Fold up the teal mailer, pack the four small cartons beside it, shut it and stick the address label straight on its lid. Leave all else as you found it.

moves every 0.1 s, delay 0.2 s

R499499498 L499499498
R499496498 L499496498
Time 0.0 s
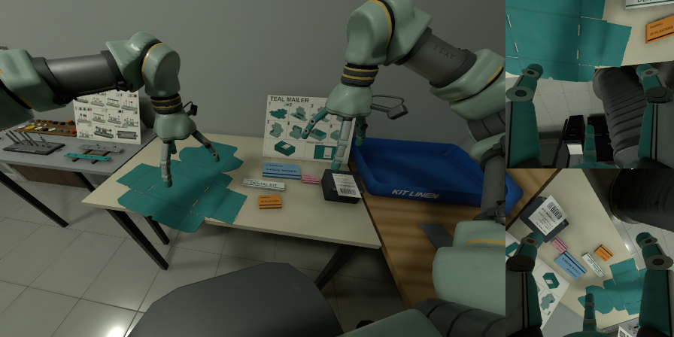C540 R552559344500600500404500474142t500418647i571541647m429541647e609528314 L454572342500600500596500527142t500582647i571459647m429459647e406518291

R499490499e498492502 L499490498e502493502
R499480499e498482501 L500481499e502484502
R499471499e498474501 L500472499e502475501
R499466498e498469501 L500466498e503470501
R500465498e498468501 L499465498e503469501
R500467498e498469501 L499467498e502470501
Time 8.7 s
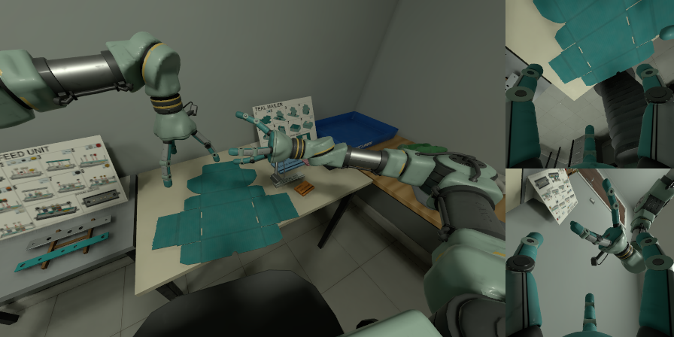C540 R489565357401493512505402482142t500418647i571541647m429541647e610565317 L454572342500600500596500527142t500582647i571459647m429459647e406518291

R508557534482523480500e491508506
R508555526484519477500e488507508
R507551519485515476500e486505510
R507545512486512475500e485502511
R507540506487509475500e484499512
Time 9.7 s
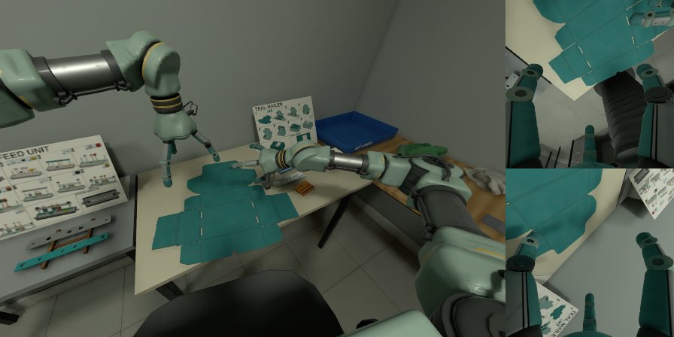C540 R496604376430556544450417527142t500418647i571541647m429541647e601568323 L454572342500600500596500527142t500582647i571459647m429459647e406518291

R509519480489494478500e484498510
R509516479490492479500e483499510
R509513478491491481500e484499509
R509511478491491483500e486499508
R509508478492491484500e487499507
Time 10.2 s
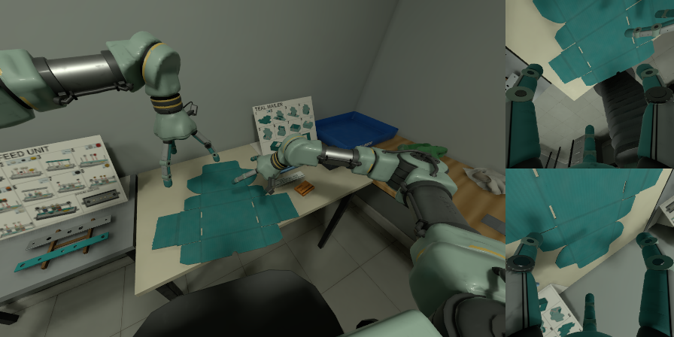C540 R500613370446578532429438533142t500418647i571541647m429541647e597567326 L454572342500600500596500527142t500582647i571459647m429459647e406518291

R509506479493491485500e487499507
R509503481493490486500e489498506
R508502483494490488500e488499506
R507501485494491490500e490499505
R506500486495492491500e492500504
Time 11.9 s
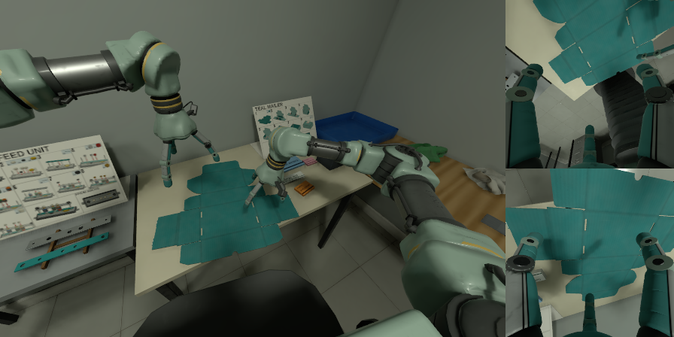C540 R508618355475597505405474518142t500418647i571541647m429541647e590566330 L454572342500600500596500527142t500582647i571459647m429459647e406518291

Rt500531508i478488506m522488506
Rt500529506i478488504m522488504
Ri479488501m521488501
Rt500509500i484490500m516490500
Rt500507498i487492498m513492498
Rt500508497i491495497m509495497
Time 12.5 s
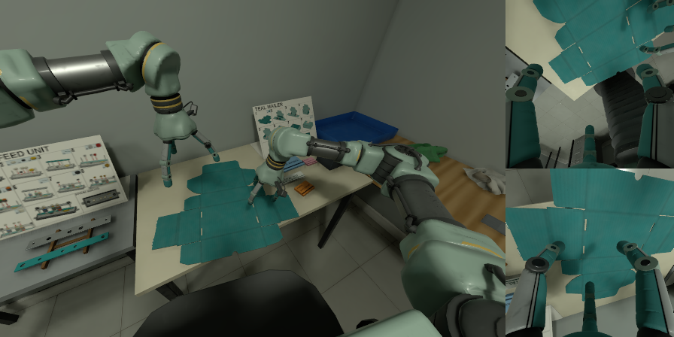C540 R508618355475597505405474518080t500451654i541524653m459524653e589566330 L454572342500600500596500527142t500582647i571459647m429459647e406518291

Rt500511496i493496497m507496497
Rt500513495i493496496m507496496
Rt500511496i494497497m506497497
Rt500507497
hold
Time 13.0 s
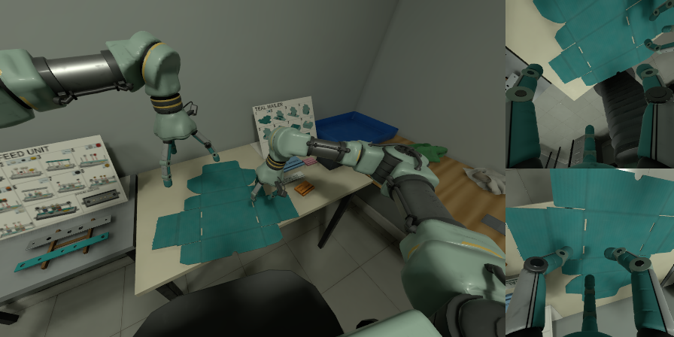C540 R508618355475597505405474518051t500465650i528516649m472516649e589566330 L454572342500600500596500527142t500582647i571459647m429459647e406518291

hold
hold
hold
R499497497
hold
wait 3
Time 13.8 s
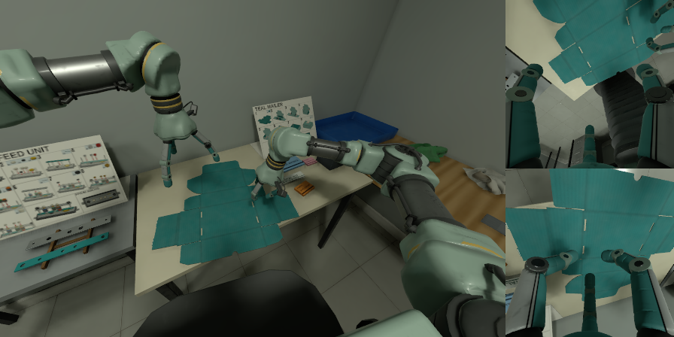C540 R508618354475597505405474518041t500472647i524514647m476514647e589565330 L454572342500600500596500527142t500582647i571459647m429459647e406518291

hold
L501499498500500499500
L503500497500500498500
L506502496499499496500e500504502
L509504495498499494500e499505502
L513505494498498491500e498506502
L516506493497498489500e497508502
L520506491497497487500e495509501
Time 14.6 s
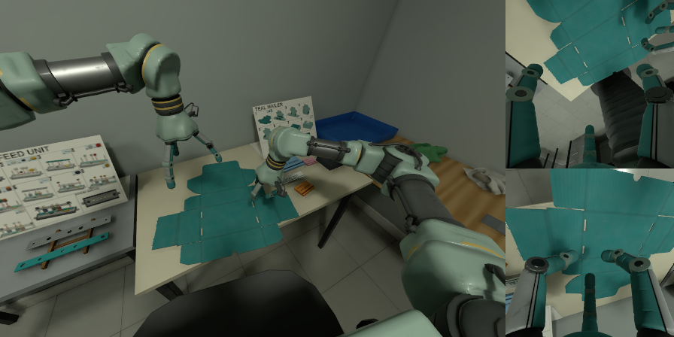C540 R508618354475597505405474518041t500472647i524514647m476514647e589565330 L457573341506600498596495528142t500582647i571459647m429459647e405519291

L523505490496496484500e494510501
L527504489495495482500e493512501
L530503488494494480500e492514501
L534501486492492478500e492515501
L536497486491490476500e491516501
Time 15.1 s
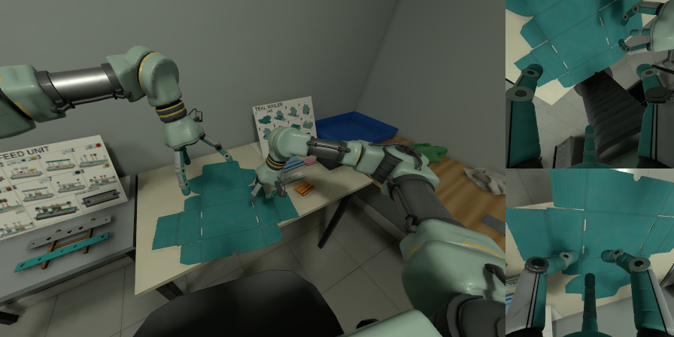C540 R508618354475597505405474518041t500472647i524514647m476514647e589565330 L467576338526596494591477534142t500582647i571459647m429459647e403523291

L538493486489488474500e490517500
L539489486487486472500e489519500
L539484487484484470500e489521500
L538479490482481469500e488521499
L535474493479479469500e488521498
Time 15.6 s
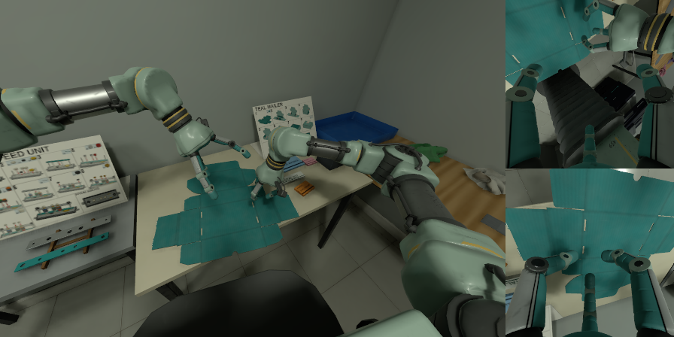C540 R508618354475597505405474518041t500472647i524514647m476514647e589565330 L483573333559580487572455552142t500582647i571459647m429459647e399529291

L532470497476477468500e487522497
L527466501473475468500e487523497
L522464507469474468500e486525496
L515464513466473469500e487525496
R500499499 L508466520463472469500e487525495
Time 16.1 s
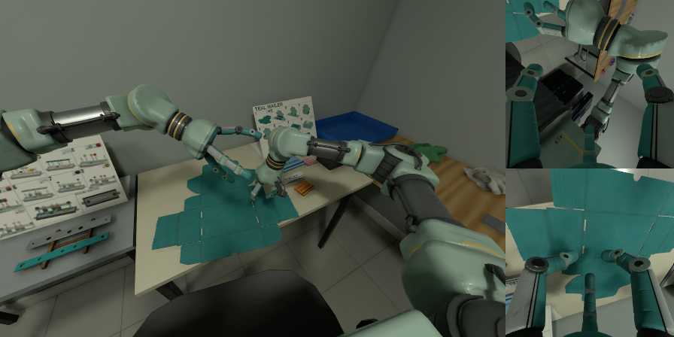C540 R508618354475597505405474518041t500472647i524514647m476514647e589565330 L497561333590544491530455584142t500582647i571459647m429459647e393536289

L501470526462471470500e487524494
L496475530463470473500e488518493
L492483532465470477500e490514494
L488492533466470481500e492507494
L484503534465470484500
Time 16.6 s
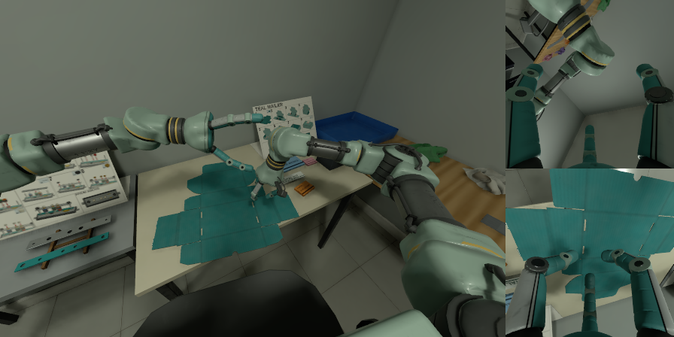C540 R508618355475597505405474518041t500472647i524514647m476514647e590565330 L499549344598507517483499599142t500582647i571459647m429459647e388543286

L479515533464470487500
L475525530463470490500
L472535524462471493500
L470543518462471495500e492502493
L468550510462472498500e492503493
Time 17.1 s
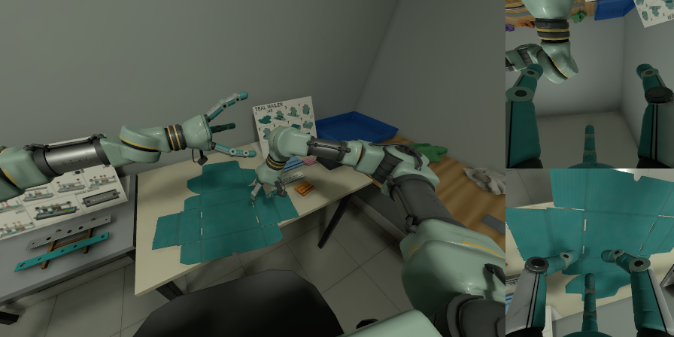C540 R508618355475597505405474518041t500472647i524514647m476514647e590565330 L490554358585508552451548573142t500582647i571459647m429459647e385544283

L467557501461474500500e492504493
L467561492461476502500e494501494
L467563484462477504500e494500494
L467562476464479506500e494500494
L469560469465481508500e495499495
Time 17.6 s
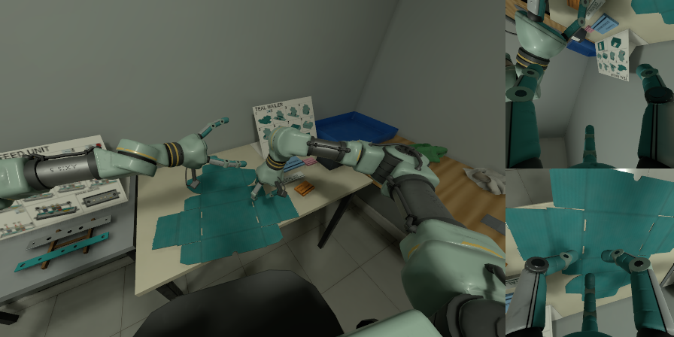C540 R508618355475597505405474518041t500472647i524514647m476514647e590565330 L477577359563539567435574519142t500582647i571459647m429459647e382546280

L470556462466484509500e495500495
L471551458468486510500e495500495
L472546455470488510500e495501495
L474541453472489511500e497501497
L476535454474491511500e498501498
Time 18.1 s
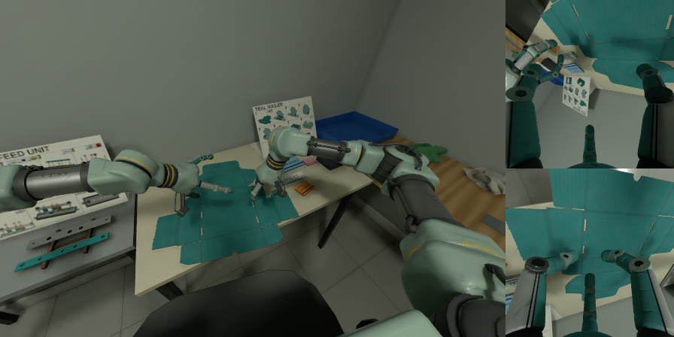C540 R508618355475597505405474518041t500472647i524514647m476514647e590565330 L464601345543572554429564471142t500582647i571459647m429459647e379547278

L478530455476493510500e498502498
L480525457479494509500e497501497
L482520460481495509500e499501499
L484516464484496508500e498501498
L486511469486497507500e499502499
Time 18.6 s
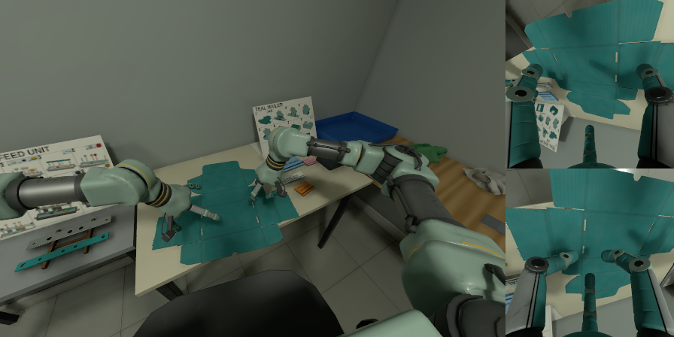C540 R508618355475597505405474518041t500472647i524514647m476514647e590566330 L455614328528591532427542446142t500582647i571459647m429459647e378547276

L489508474489498506500
L492505480491499504500
L494504485494499503500
hold
hold
